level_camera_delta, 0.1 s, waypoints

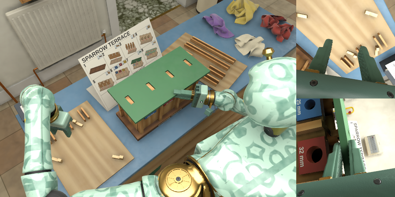R 118 796 552, -99 -1 15, 1 -100 -1, 12. L -306 742 349, 0 100 0, -98 0 21, 44. Base. Camera 1005, 0 83 55, 100 0 0

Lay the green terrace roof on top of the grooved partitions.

R500499500501499501488 L500500499500502501500 B500500500
